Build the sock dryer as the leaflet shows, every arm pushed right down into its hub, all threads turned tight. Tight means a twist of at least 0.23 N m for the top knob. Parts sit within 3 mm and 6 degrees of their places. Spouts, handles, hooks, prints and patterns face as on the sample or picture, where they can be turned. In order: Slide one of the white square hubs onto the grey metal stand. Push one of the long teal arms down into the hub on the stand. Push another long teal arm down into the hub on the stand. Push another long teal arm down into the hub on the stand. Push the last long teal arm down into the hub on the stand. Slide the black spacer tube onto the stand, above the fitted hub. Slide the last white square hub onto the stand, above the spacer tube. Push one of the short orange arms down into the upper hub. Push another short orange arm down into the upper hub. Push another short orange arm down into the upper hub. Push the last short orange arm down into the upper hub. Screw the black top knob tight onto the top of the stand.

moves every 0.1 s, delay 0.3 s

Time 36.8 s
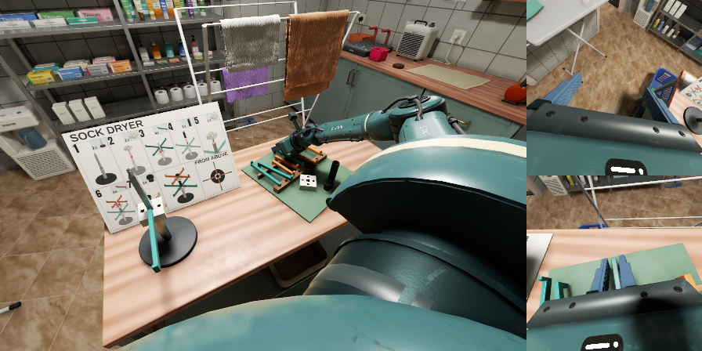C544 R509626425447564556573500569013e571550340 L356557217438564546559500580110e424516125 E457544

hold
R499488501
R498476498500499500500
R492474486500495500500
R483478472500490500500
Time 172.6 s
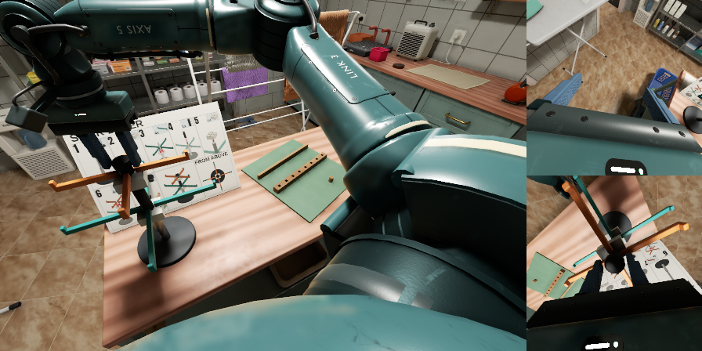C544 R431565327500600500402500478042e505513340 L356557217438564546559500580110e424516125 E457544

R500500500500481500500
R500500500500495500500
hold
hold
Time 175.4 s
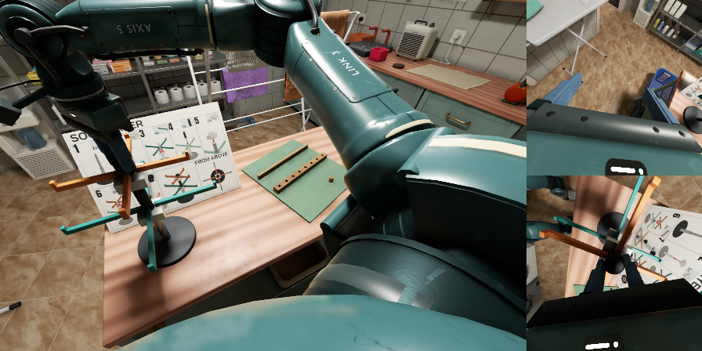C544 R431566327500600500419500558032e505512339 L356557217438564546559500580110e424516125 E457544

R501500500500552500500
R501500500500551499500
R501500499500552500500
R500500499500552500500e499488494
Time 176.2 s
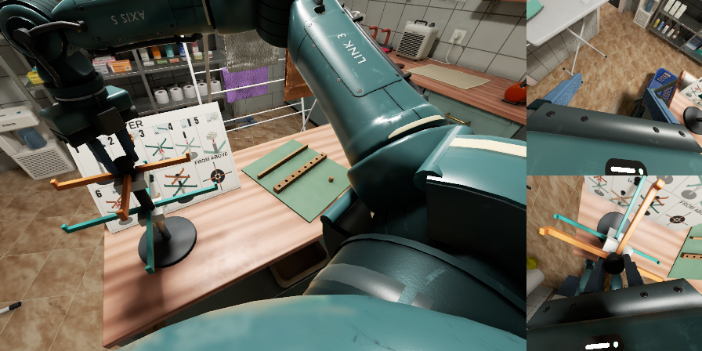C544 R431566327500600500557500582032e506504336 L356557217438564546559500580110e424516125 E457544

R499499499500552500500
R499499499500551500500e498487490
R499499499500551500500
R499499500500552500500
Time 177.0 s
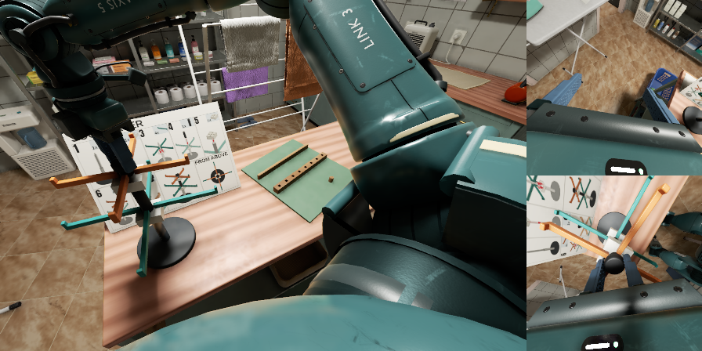C544 R431566327500600500582499443032e504495330 L356557217438564546559500580110e424516125 E457544

R500499501
hold
R500499501500500500500
R500499501500500500510
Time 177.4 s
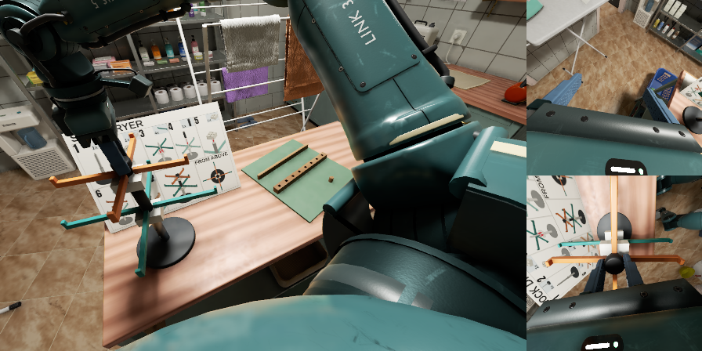C544 R431566327500600499548499412032e504492327 L356557217438564546559500580110e424516125 E457544

hold
hold
hold
R500500499500488500500
R499500499500468500500
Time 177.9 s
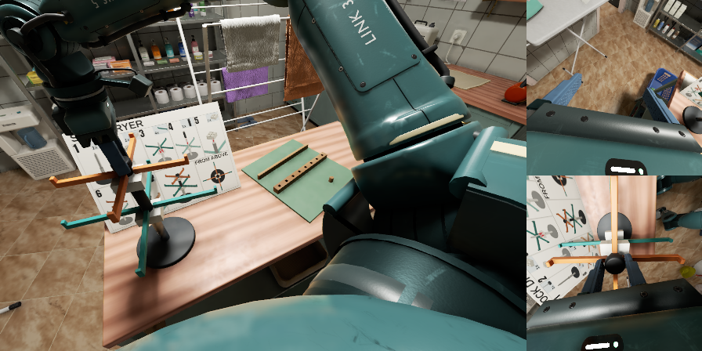C544 R431566327500600499548499412042e504492327 L356557217438564546559500580110e424516125 E457544

R499501499500454500500
R499501498500450500500
R499501498500449500500e500508506
R499500499500448500500
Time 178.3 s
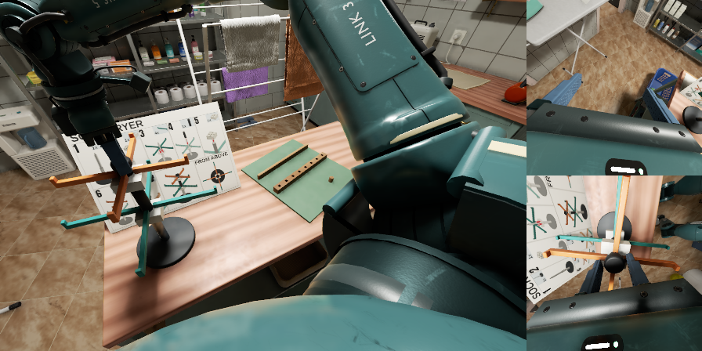C544 R431566327500600500567500426042e504494328 L356557217438564546559500580110e424516125 E457544

R500500500500448500500
R500500500500449500500
R500501500500449500500
R500500500500448500500
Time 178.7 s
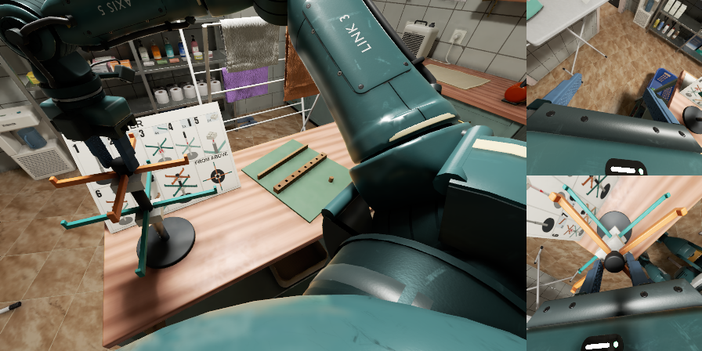C544 R430566326500600500600500493042e504498331 L356557217438564546559500580110e424516125 E457544

R500500500500449500500
R500500500500449500500
R500500500500449500500e500506503
R500501500500449500500
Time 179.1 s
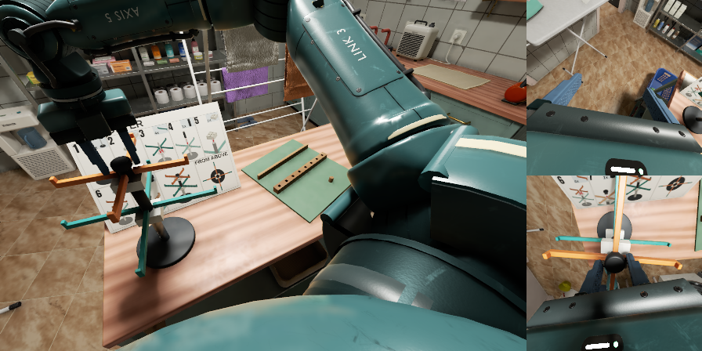C544 R430566326500600499576500565042e505503335 L356557217438564546559500580110e424516125 E457544

R500500500500449500500
R500500499500448500500
R500500500500449500500
R500501500500449500500
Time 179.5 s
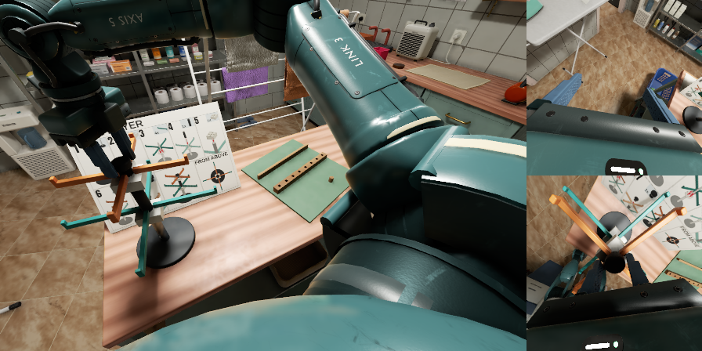C544 R430566327500600500509500600042e505507337 L356557217438564546559500580110e424516125 E457544

R500501500500449500500e500505502
R500500500500449500500
R500500500500449500500
R500500500500449500500
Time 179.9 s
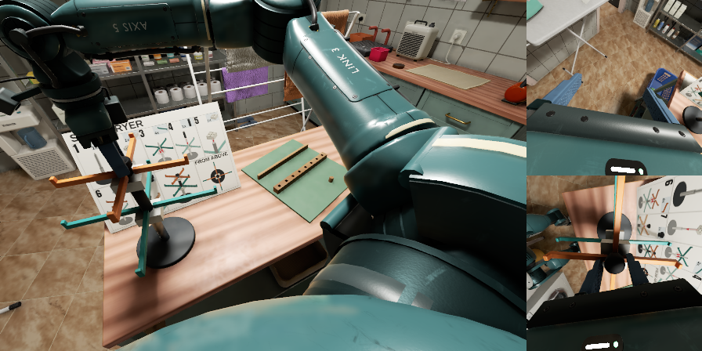C544 R430566326500600500436500577042e505511339 L356557217438564546559500580110e424516125 E457544

R500500500500448499500
R500500500500449499500
R500500499500449500500e500503501
R500501500500449500500
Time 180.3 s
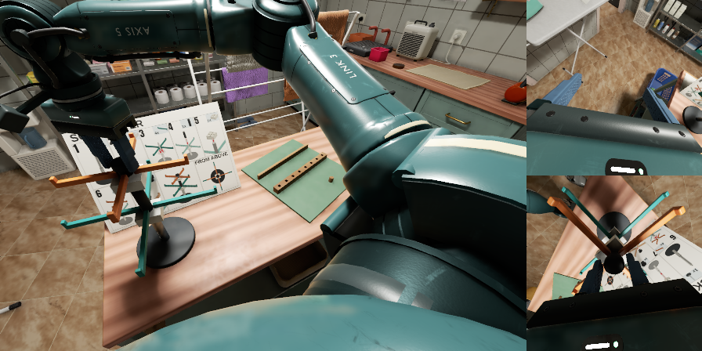C544 R430566327500600500401500510042e505514340 L356557217438564546559500580110e424516125 E457544

R500500500500460500500
R500500500500480500500
hold
hold
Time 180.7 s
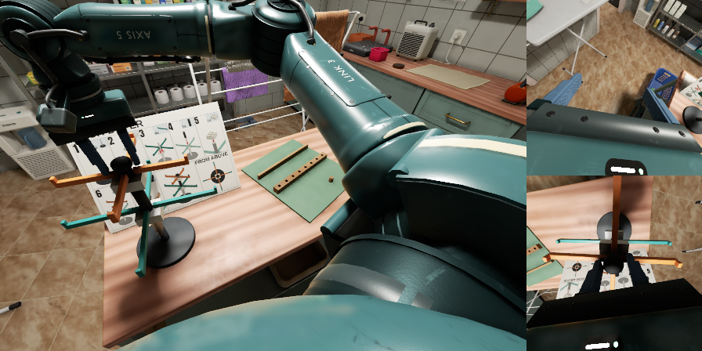C544 R430566326500600500422500438042e504516340 L356557217438564546559500580110e424516125 E457544

R500500500500501500483
hold
hold
hold
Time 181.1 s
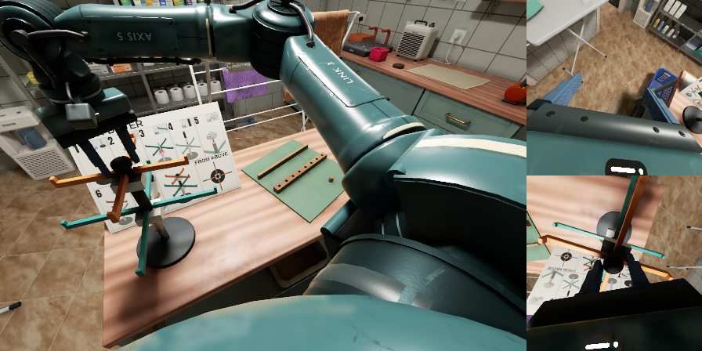C544 R430566326500600500434500425042e504517340 L356557217438564546559500580110e424516125 E457544

R499500499500503500500
R499500499500521500500
R499500499500541500500
R500501499500550500490
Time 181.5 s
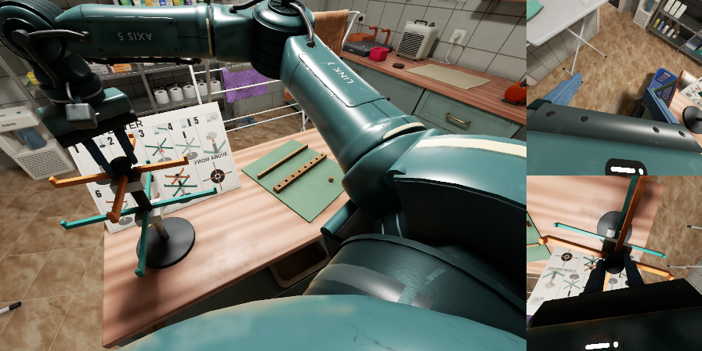C544 R430566327500600500433500426033e504517340 L356557217438564546559500580110e424516125 E457544

R500501499500551500500e501492498
R499501499500551500500
R499501499500551500500
R500501499500551500500
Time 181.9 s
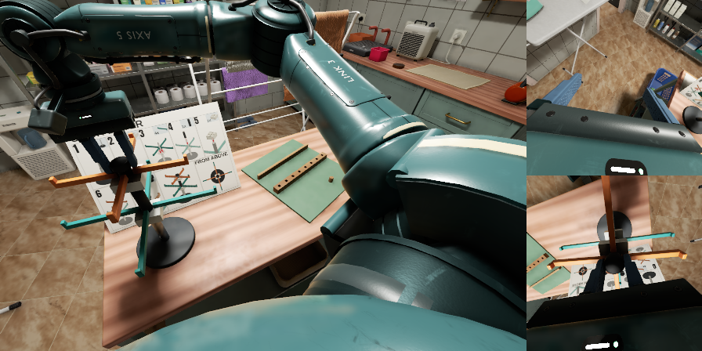C544 R430566327500600500405500467033e504516340 L356557217438564546559500580110e424516125 E457544

R500501499500551500500e501492497
R500501499500551500500
R500502499500551500500
R500502499500551500500
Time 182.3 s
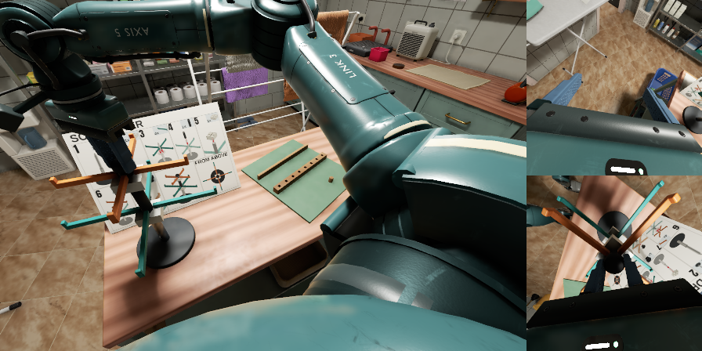C544 R430566327500600500410500543032e504513339 L356557217438564546559500580110e424516125 E457544

R500502499500552500500
R500502499501551500500e501490496
R500502499501551500500
R500502499501551500500
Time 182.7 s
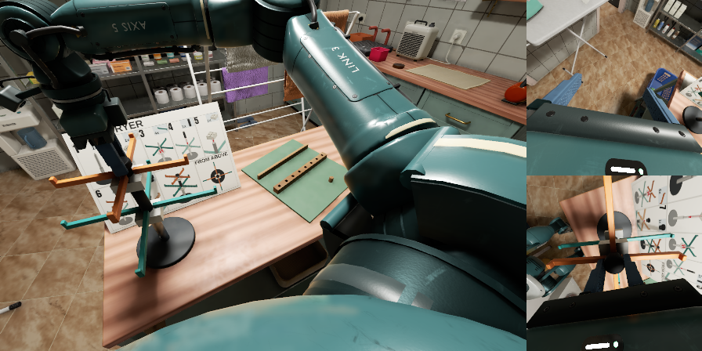C544 R430566327500600500466501594032e504509338 L356557217438564546559500580110e424516125 E457544

R500503500500551500500
R500503500500552500500e499489494
R500503499501552500500
R500503499501550500500
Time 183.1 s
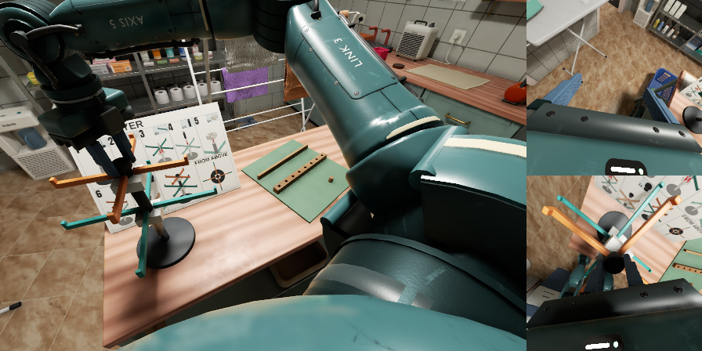C544 R430566327500600499541500591032e505506336 L356557217438564546559500580110e424516125 E457544

R500503499500551500500
R499503499500552500500
R499503499501551500500
R499503499500550500500
